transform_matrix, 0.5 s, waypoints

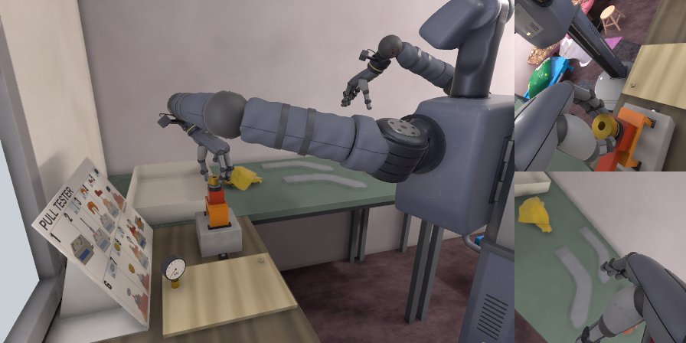R 500 -169 366, 0 0 -100, 100 0 0, 96, tips 15 -12 123, 21 106 124, 4 106 125, -13 107 122, -28 104 102. L 476 425 208, 0 0 -100, 82 57 -1, 31, tips 16 -23 125, 24 -69 125, 6 -69 126, -10 -43 56, -22 -42 51. Base. Camera -292 768 505, 80 -51 -32, -54 -84 -1
right matrix: 0.001 1.000 -0.001 0.500 1.000 -0.001 -0.001 -0.169 -0.001 -0.001 -1.000 0.366; gripper: 0.096; thumb: 0.015 -0.012 0.123; index: 0.021 0.106 0.124; middle: 0.004 0.106 0.125; ring: -0.013 0.107 0.122; little: -0.028 0.104 0.102
left matrix: -0.572 0.820 -0.004 0.476 0.820 0.572 -0.004 0.425 -0.001 -0.006 -1.000 0.208; gripper: 0.031; thumb: 0.016 -0.023 0.125; index: 0.024 -0.069 0.125; middle: 0.006 -0.069 0.126; ring: -0.010 -0.043 0.056; little: -0.022 -0.042 0.051
base: 0.000 0.000 0.000

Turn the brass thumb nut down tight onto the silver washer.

right matrix: 0.001 1.000 -0.001 0.500 1.000 -0.001 0.000 -0.169 0.000 -0.001 -1.000 0.366
left matrix: -0.903 0.430 0.000 0.476 0.430 0.903 0.004 0.426 0.002 0.003 -1.000 0.208; gripper: 0.040; thumb: 0.017 -0.019 0.125; index: 0.024 -0.074 0.126; middle: 0.006 -0.075 0.126; ring: -0.010 -0.043 0.055; little: -0.021 -0.041 0.051
